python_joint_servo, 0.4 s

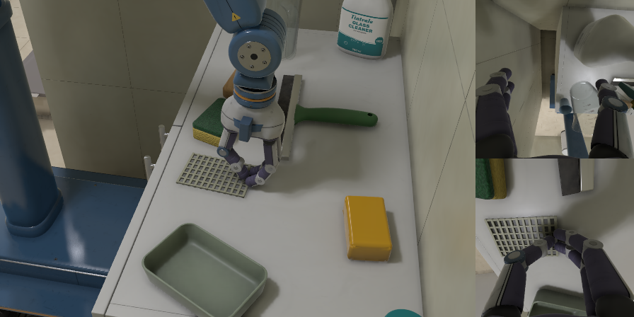R joints 119 15 91 -15 -29 7, 540 -315 20, -4 1 -100, 99 -13 -4, 0, tips 0 -8 145, 12 6 146, -12 6 146. L joints 125 0 67 0 -57 90, 658 225 180, 0 0 -100, 0 -100 0, 126, tips 0 75 145, 12 -74 147, -12 -74 147. Torso joints 745. Camera 637 -953 615, -13 74 -66, 98 18 0
right.servo_j([2.076, 0.269, 1.591, -0.262, -0.511, 0.127])
right.gripper.move(0.000)
right.move_thumb(0.000, -0.008, 0.145)
right.move_index(0.012, 0.006, 0.146)
right.move_middle(-0.012, 0.006, 0.146)
left.servo_j([2.187, 0.000, 1.172, 0.001, -0.999, 1.570])
left.gripper.move(0.126)
left.move_thumb(0.000, 0.075, 0.145)
left.move_index(0.012, -0.074, 0.147)
left.move_middle(-0.012, -0.074, 0.147)
torso.move(0.745)

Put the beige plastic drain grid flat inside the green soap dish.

right.servo_j([2.178, 0.304, 1.633, -0.322, -0.569, 0.162])
right.move_thumb(0.000, 0.007, 0.136)
right.move_index(0.012, -0.006, 0.140)
right.move_middle(-0.012, -0.006, 0.140)
